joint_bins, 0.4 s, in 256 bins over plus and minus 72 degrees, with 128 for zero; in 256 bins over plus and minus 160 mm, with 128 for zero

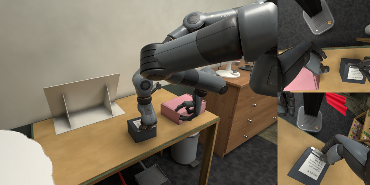R joints 89 11 -122 60 -53 49 81, 496 52 109, 43 -27 -86, -73 45 -50, 1, tips 17 37 124, 24 53 125, 6 56 125, -13 40 66. L joints 72 16 -106 112 44 -80 -46, 379 -70 142, 82 14 -55, 54 9 83, 28, tips 17 -24 124, 26 -69 125, 6 -69 124, -13 -40 67. Torso joints 762. Base. Camera 135 641 592, 51 -75 -41, -83 -55 -3

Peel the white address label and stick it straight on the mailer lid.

128 128 128 129 128 128 129 0 129 137 124 128 122 126 128 124 126 128 128 126 128 128 128 128 128 128 128 75 128 128 128 128 128 128 128 128 128 128 128 128 128 128 128 128
